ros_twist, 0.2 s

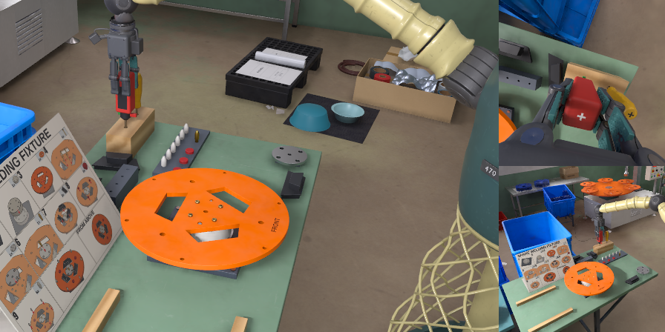R 815 -705 197, -2 1 -100, -65 -76 0, 42. Base. Camera 1308 813 911, -44 -74 -51, -88 46 9

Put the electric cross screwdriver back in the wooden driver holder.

twist: {linear: {x: -0.004, y: 0.001, z: -0.007}, angular: {x: 0.00, y: 0.00, z: 0.00}}
gripper: {position: 0.062}
cmd_vel: {linear: {x: 0.000, y: 0.000}, angular: {z: 0.00}}
